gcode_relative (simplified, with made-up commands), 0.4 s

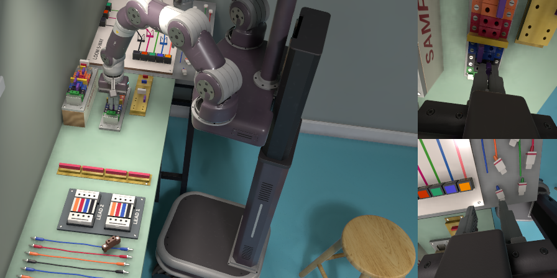R 329 -351 122, 0 0 -100, -98 -22 0, 37. L 445 22 75, 0 0 -100, -98 -21 0, 6. Base. Camera -127 1296 1378, 12 -69 -72, -95 -28 11

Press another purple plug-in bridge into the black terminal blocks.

T1 G91 G1 X-0.7 Y0.3 Z0.1
T2 G91 G1 X-0.4 Y0.0 Z-14.0 A0.0 B0.0 C0.0 S3.9
